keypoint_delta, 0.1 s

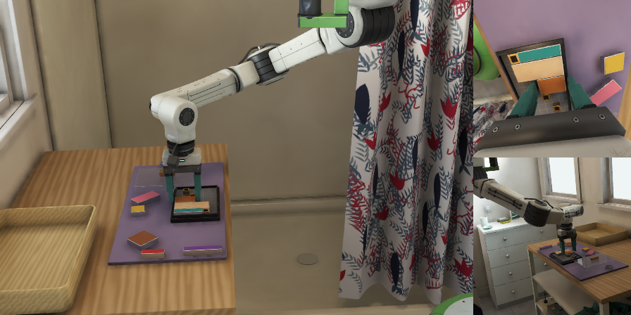R -161 742 1527, 0 100 0, -100 0 -3, 59. Base. Camera 792, -1 39 92, 100 4 0

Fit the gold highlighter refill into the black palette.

R489486498500499501500499500 B500500500
